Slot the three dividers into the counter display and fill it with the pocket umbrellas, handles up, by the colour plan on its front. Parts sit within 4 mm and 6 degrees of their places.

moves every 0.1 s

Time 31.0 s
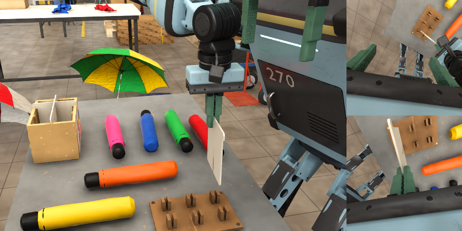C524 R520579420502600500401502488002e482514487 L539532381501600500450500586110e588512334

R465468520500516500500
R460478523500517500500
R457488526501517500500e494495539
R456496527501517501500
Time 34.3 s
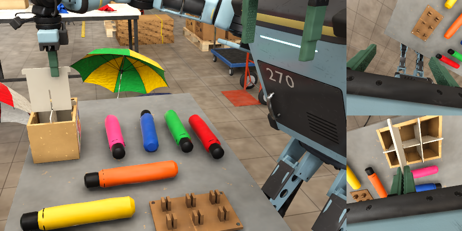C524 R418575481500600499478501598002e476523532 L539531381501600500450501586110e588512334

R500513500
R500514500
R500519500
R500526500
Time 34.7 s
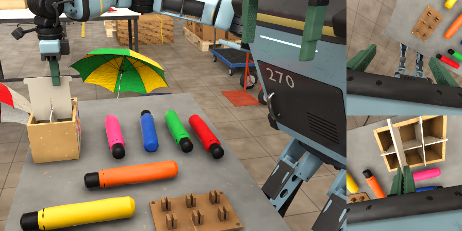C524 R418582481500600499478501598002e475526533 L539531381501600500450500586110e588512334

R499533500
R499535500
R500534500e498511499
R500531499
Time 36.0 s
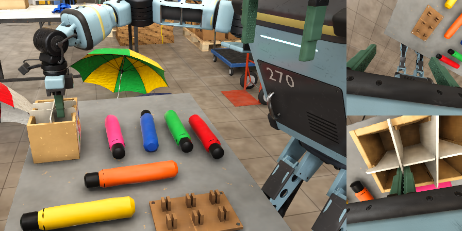C524 R418605481500600499478501598002e474535532 L539531381501600500450500586110e588512334

hold
hold
hold
R500496500
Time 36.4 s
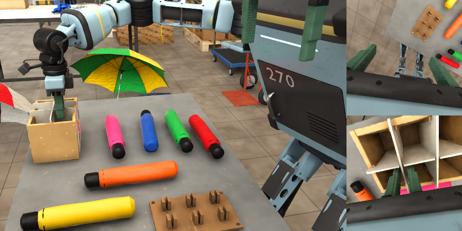C524 R418605481500600499478501598016e474535532 L539531381501600500450501586110e588512334

R500490500
R500481500
R500471500
R502471500501499500500
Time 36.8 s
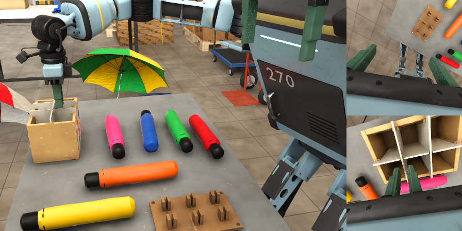C524 R418595481500600499478501598016e474532533 L539531381501600500450501586110e588512334

R506480500502497499500
R513490500503493498540
R523497500505488496540
R533499500507485496540
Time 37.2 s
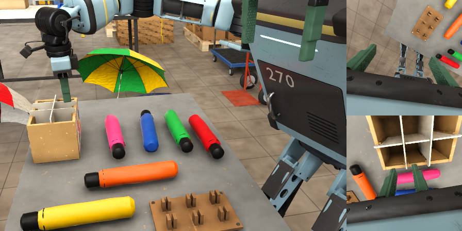C524 R426591481503600505465496594039e475529534 L539531381501600500450501586110e588512334

R540500500507484496533e504492509 Le500500500
R545500500507484495500e504490508
R546500500507484495500e503494507
R546500500507484495500e502497505
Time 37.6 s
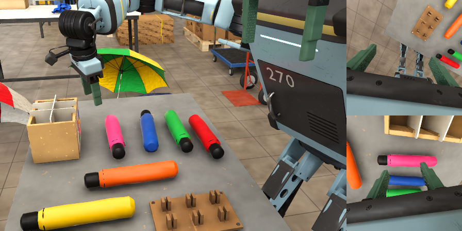C524 R445591481506598517442489581064e476526538 L539531381501600500450500586110e588512334

R545500499507484495500e501497501
R545500499507484495500e500496497
R545499499507484495500e500495496
R546499499507484495500e499495492
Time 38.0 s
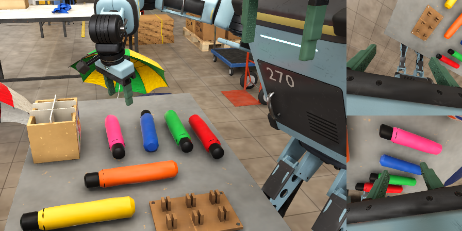C524 R465591481506595529424486563064e477524538 L539531381501600500450500587110e588512334

R545500500508484495500e498496490
R544499500508484495500e497497486
R545499499507484495500e497496484
R545500499507484495500e497495479
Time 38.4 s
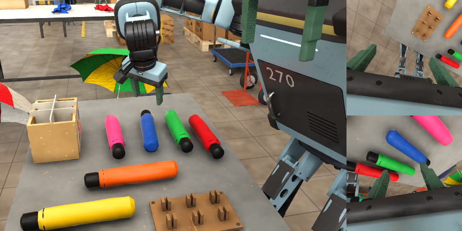C524 R485591481503591542410485540064e476522533 L539532381501600500450501586110e589512334

R545501499507484495500e497495474
R544503499507484495500
R544509499507484495500
R543515499507484495500
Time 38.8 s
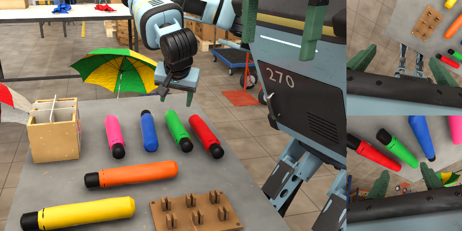C524 R504594480497586552402488515064e474521520 L539531381501600500450501586110e588512334

R544521499507484495500
R543524498507485495500e502516446
R543526499507484495500
R537526499507485496500
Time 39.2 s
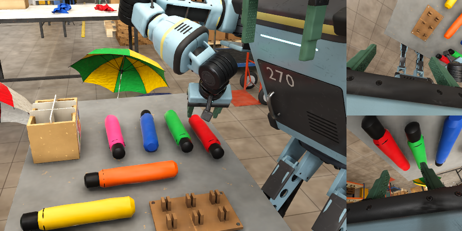C524 R523605480489580559401495489064e475529496 L539531381501600500450501586110e589512334

R529526500506486496500
R519524499504489496500
R510523500502494498500
R503519500
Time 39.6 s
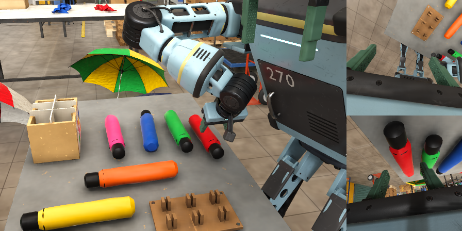C524 R530615480484576562403499475064e479540481 L539531381501600500450501586110e589512334

R501514500
R500507500
R500503500
hold
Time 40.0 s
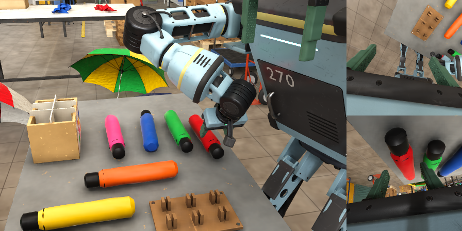C524 R530618480484577562403499476064e479543481 L539531381501600500450501587110e589512334

hold
hold
R500505500
R500512500
R500522500501500499500
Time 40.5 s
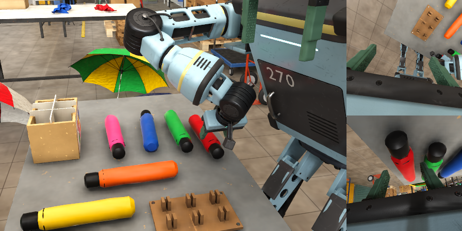C524 R530620480484577562403499476064e480545480 L539531381501600500450501586110e589512334

R499528500
R500523500
R500515500499499500460
R500508500499499500460
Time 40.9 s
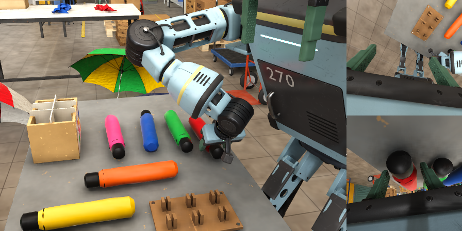C524 R530630480484576563403500475064e481552479 L539531381501600500450501586110e589512334

R500503500500500500460
hold
hold
hold
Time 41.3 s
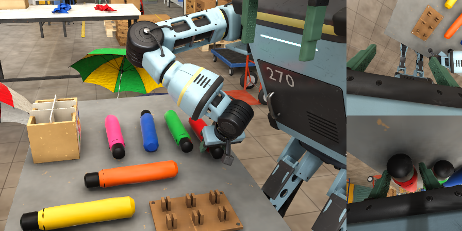C524 R530631480484576563403500475052e481552479 L539531381501600500450501586110e589512334

R500500500500500500460
R500500500500500500490
R500500500500500500490
R500500500500500500490
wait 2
R500493500 L496505501500503500460e500499501
R499484500e498486500 L491511503500506500460e499496503
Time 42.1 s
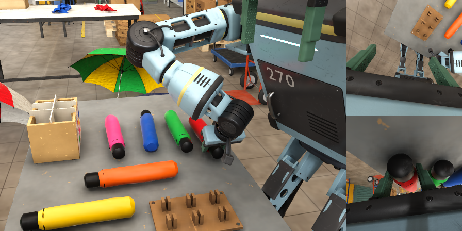C524 R530630479484577562403500475048e480552480 L538532381501600500451500587110e589511334

R496470500499502502500 L484521507500511499460e496493505
R492458498496504503500 L476529509500515499469e491493507
R485454498493506505500 L470534510500516499500e482501508
R478453498491508506500 L467535512500515499500
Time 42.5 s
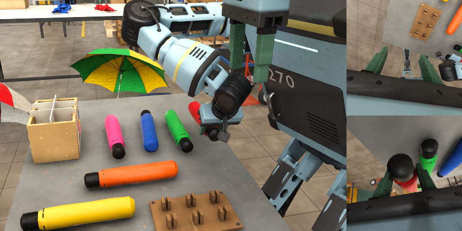C524 R526614479484581557402494481048e477537486 L528544384503600500470501595065e584510337

R472454498491509506500 L466536513500515499500
R468456498491510507500 L466535512500515499500
R467457497490509507500 L466535512500515499500
R467457497490509507500 L466535512500515499500
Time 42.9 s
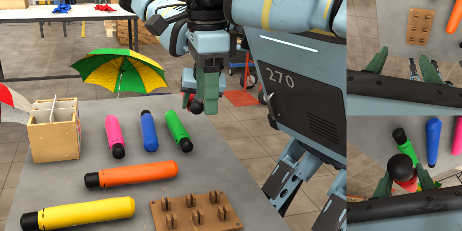C524 R513594478483588545402483497048e475520507 L513560390505600499493501600065e570518343

R467457498491509507500e508472545 L466535513500515500500e471516517
R467457497490509507500e510476542 L466535512499515500500e473515520
R467457496490509507500e510482539 L466535512499515499500e473517522
R466457497490509507500e511486535 L466535512500515499500e474519524
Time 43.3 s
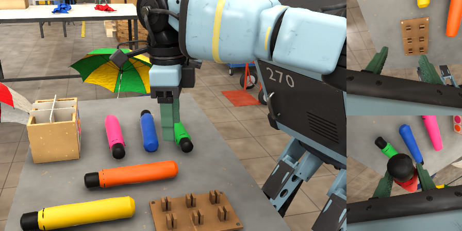C524 R499575477480592533405474514048e479510527 L498575395507600497516502599065e557525352

R467458497490509507500e511489530 L466536512500515499500e475520526
R467456497490509507500e511490526 L466535512500515500500
R465458497490509507500e510493522 L469535511500516500500
R463461497489510507500e509495518 L473531509500516499500
